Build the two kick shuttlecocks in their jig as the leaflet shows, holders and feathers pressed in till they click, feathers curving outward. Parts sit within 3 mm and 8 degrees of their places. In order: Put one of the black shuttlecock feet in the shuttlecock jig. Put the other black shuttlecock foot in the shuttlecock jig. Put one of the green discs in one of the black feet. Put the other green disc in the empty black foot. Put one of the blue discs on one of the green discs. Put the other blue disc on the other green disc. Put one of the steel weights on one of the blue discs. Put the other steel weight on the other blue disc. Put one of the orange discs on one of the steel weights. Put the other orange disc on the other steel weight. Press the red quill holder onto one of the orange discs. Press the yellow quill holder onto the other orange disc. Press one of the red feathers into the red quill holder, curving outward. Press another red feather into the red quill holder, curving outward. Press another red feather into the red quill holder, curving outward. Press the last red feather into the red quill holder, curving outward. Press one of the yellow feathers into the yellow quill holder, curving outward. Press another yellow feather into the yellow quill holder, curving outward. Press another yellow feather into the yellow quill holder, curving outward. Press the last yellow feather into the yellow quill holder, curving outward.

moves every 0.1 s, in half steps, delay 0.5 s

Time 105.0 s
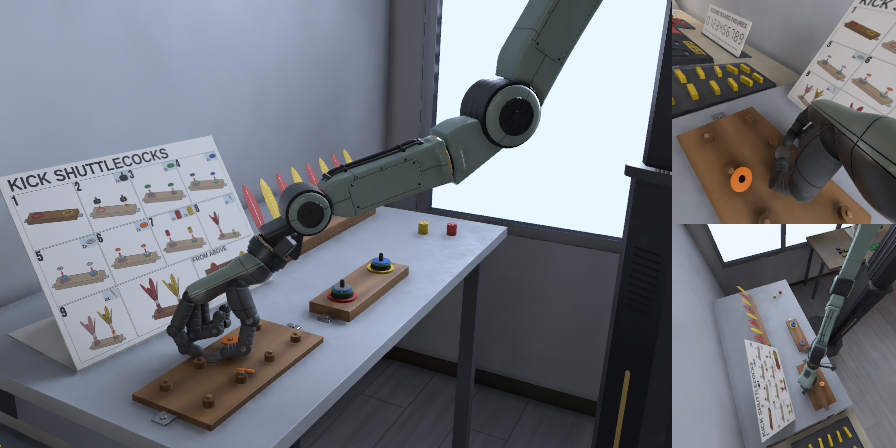C519 R454628464495594466400498509012t523533629i524576631m508552580r487550571e563544507

R551486582500488500500t500501499r500500502
R552486586499486498500t500502499m500500501
R553488588499486498500i501496498r500500499
R553488585500486500500m500501499
R555488584500486500500t500503499m500500498r500500498
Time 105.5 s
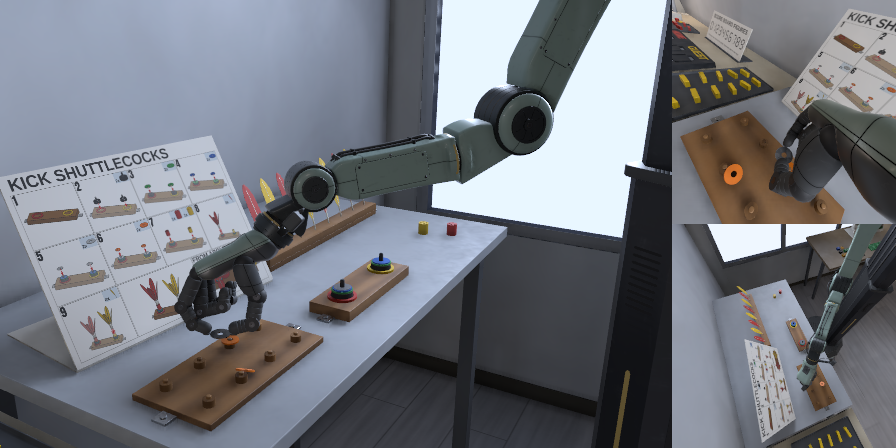C519 R458621470496594467400498506013t522532629i523576631m508553580r487550571e570547511

R558488584499488498500m500500498
R559488583499488498500m500500498r500501498
R561488582499486498500
R564490580500486497500
R566490578502488499500
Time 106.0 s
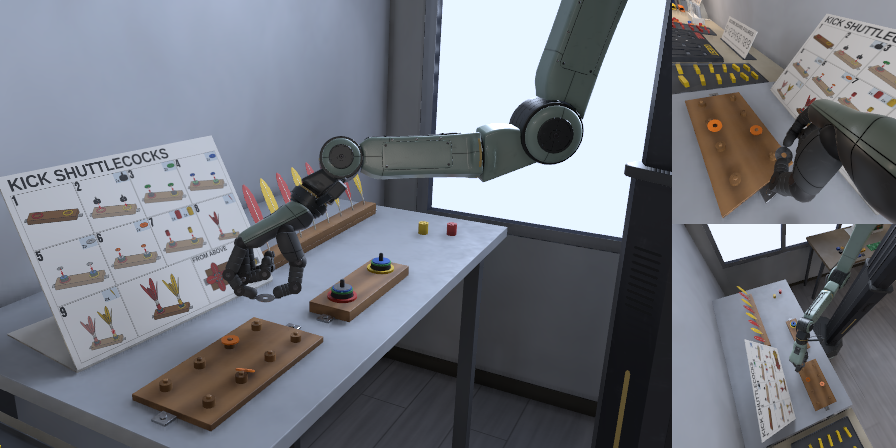C519 R472617494500594466400497493013t522533629i524576631m508553580r487550571e586553520

R566490576502490499500
R569490576500488497500
R569490576500488497500
R568490574500488497500
R566490573500488497500
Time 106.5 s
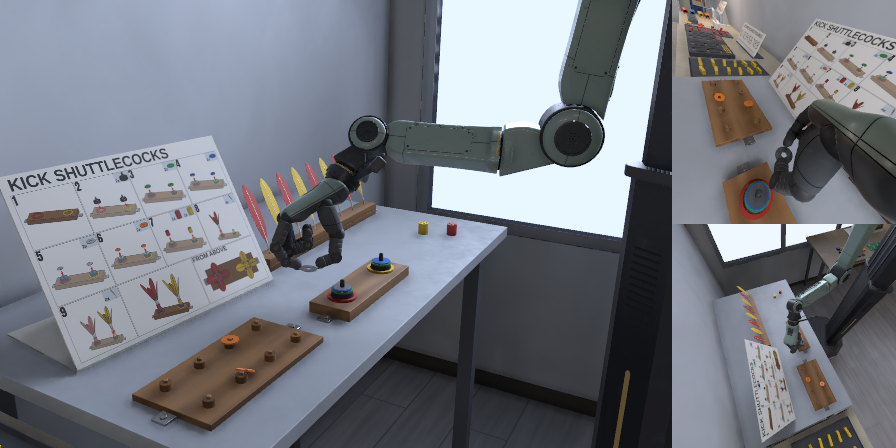C519 R491613518504594466402497481012t522533630i524576631m508553578r486551569e600555523

R564490572500490497500
R554494560500492497500
R541502545500492497500
R523512528
R510520513
